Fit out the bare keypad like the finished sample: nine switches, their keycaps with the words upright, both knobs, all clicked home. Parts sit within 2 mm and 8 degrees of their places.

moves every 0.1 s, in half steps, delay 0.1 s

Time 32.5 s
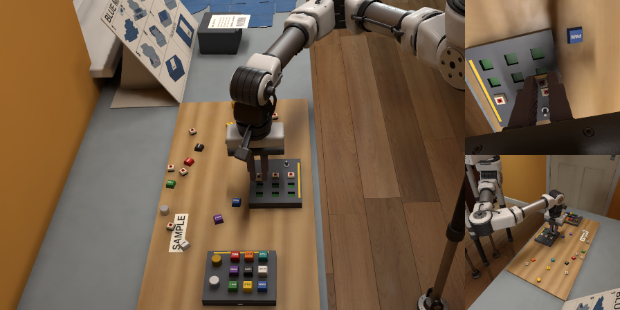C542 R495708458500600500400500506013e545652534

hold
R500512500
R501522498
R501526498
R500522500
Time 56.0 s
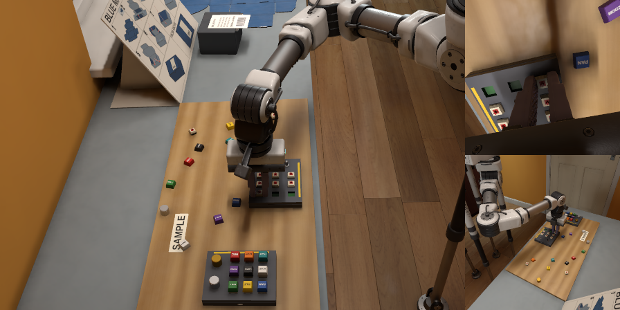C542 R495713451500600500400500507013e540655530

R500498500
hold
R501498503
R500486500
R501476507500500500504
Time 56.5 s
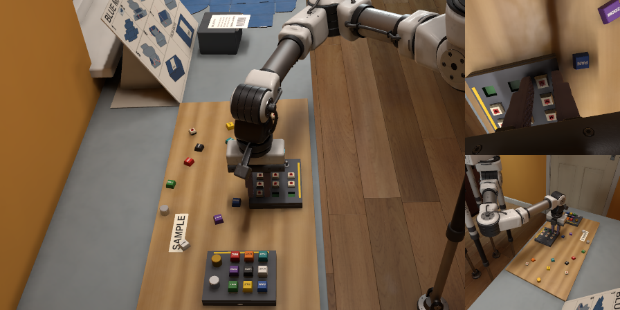C542 R495712451500600500400500507022e540655530

R505474536500496500500
R512480572500492500500
R517488603500490500500
R520494620500490500500e606492557
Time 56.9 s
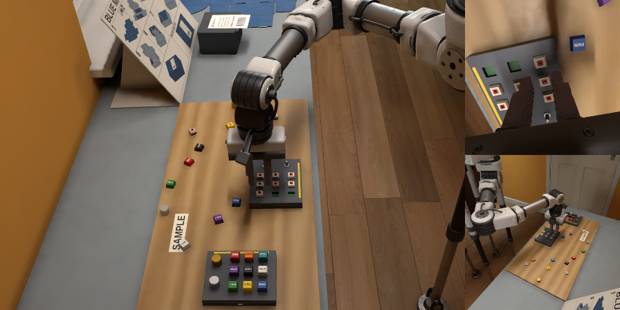C542 R496708458500600500400500504022e545652534

R521498628500488500500e608498547
R523500628500488500500e611496542
R521504628500488500500e606492533
R522506626501488498500e597494524
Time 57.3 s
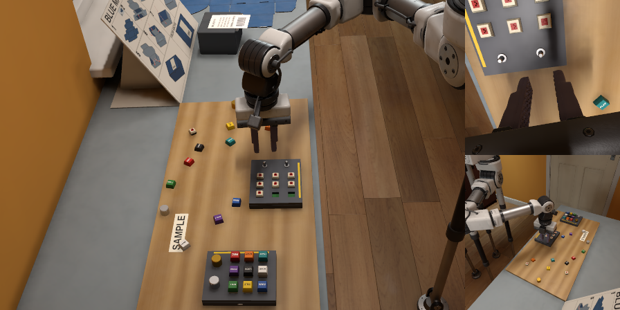C542 R500707482500600500400500496026e567650544

R522508626503488499500e590496516
R521514623502488501500e582498510
R518518606500490500500e570504507
R514520582500492500500
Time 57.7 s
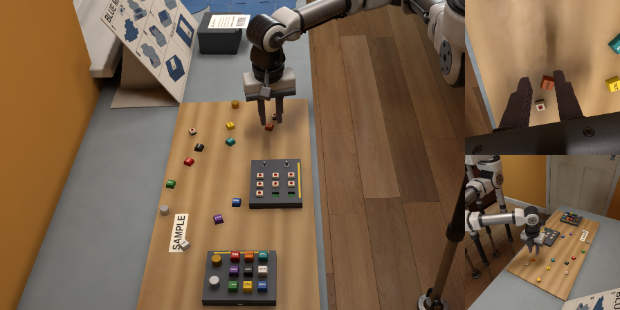C542 R504709507500600500401500488026e586650548

R509516546
R504512520502498501500
hold
hold
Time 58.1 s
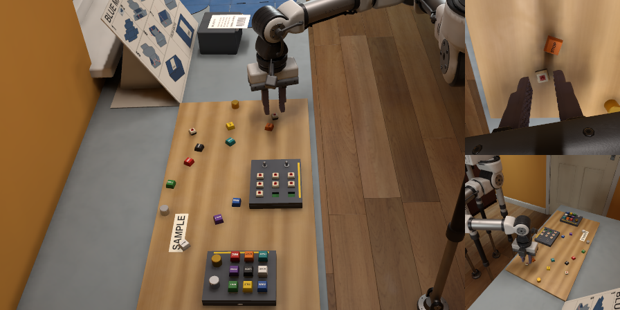C542 R506712518500600500401500485026e592651548

hold
R499512502501498498500
R499522502
R499522502
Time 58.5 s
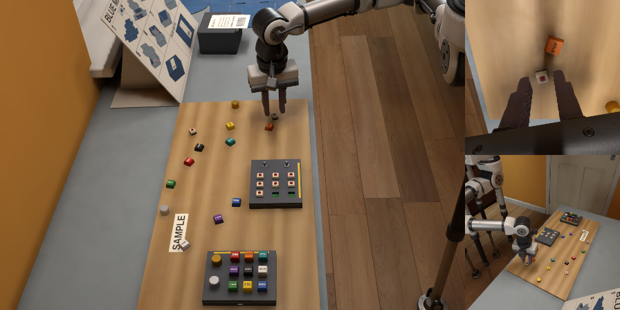C542 R506714519500600500401500484026e592651548

R502512501
hold
hold
hold
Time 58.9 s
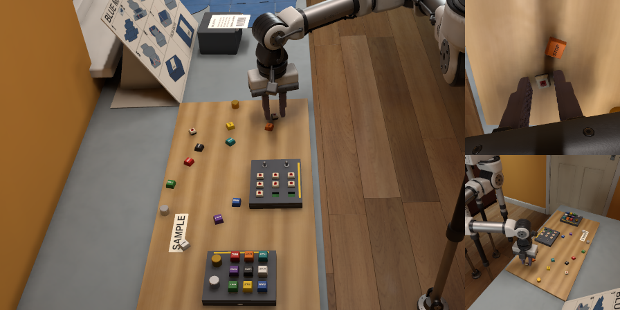C542 R506716519500600500401500483026e592652548

R500500500500500500473
hold
hold
hold
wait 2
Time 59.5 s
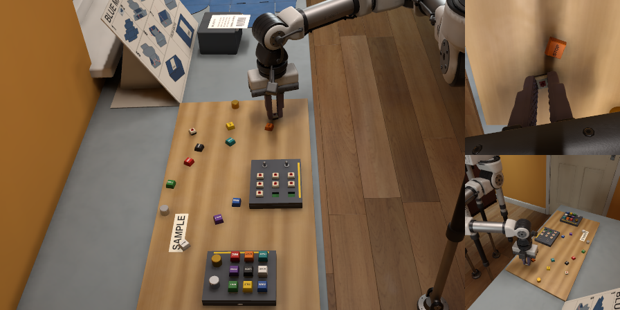C542 R506716519500600500401500483013e592652548

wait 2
R500484500
R498468495
R498458468500504500500
R495462431500508500500
R494470397500510500500
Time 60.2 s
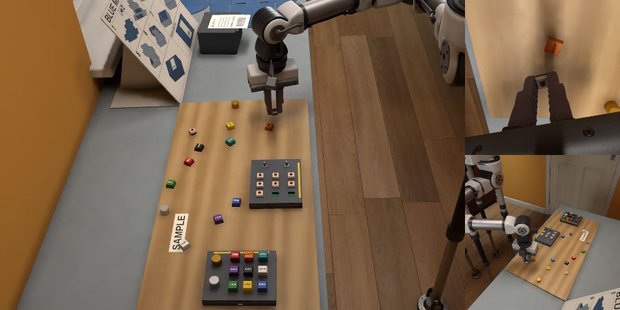C542 R506711517500600500401500484013e591650548

R492480377500512500500e432500494
R493488366498512499500e417512487
R494492364498512499500
R493494366498512499500
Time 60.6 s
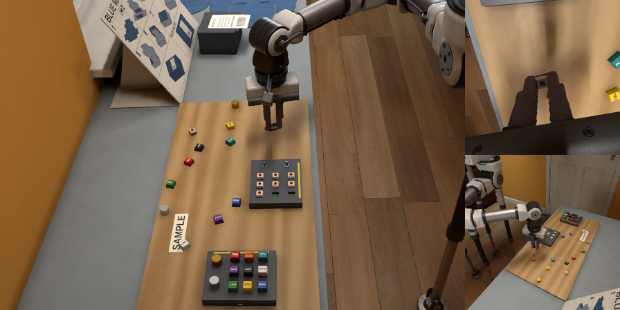C542 R505706494500600501400500492013e578649547

R493498366499514502500
R493502366499514502500
R496506369500512500500
R496508392498510499500e409518450
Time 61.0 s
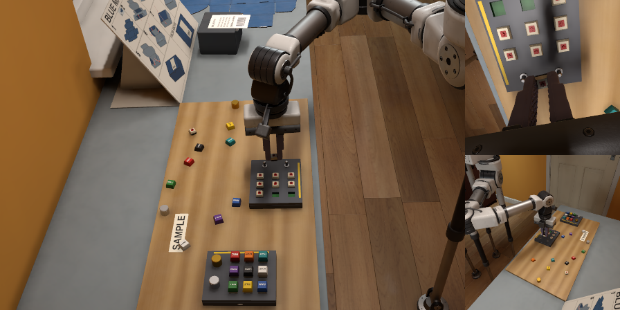C542 R504706467500600501400500501013e557650541

R495510422498508499500
R497508461
R498504486
hold
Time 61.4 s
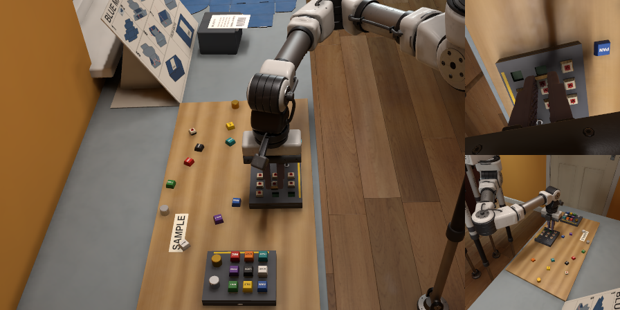C542 R503707451501600500400500507013e543652532

hold
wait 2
R502512501
R503522499
R501526498
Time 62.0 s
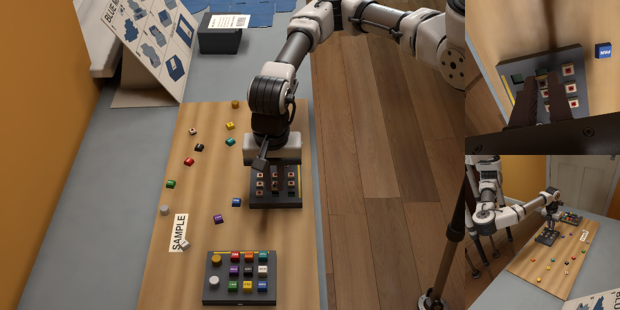C542 R503709451500600500400500507013e543653532

R500522500
R500524500
R500524500
R500520500
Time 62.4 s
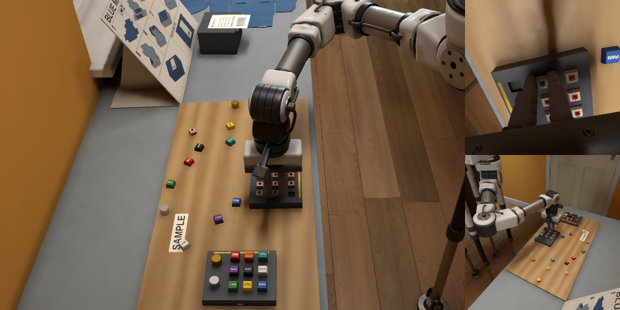C542 R503713451500600500400500507013e543655532

R500516500500500500500
R500506500
R500496500
R500494500
